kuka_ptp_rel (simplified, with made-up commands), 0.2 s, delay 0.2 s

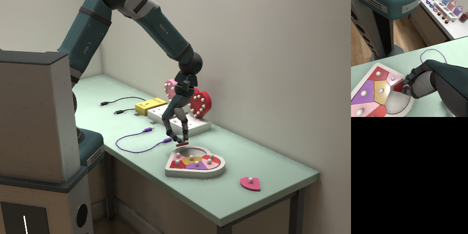R joints 42 27 113 57 -125, 319 -283 73, -25 -43 -86, -2 90 -44, 6, tips 15 37 125, 24 56 126, 7 59 126. Torso joints 558. Base. Camera -1164 -742 775, 88 28 -38, 29 -96 -3

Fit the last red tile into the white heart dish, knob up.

PTP_REL {A1 0.02, A2 0.12, A3 0.04, A4 -0.08, A5 0.03}
GRIP(0.0)
